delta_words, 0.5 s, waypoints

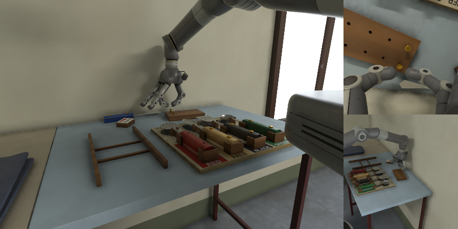R -12 193 878, -6 100 -5, -81 -8 -58, 16, tips 0 -21 158, 30 122 159, 0 19 160, -30 124 157. Camera 248, -1 26 97, 100 2 0

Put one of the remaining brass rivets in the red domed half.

R down 14 tipaway 0 open 1t500500500i500503497m500500500r500500500
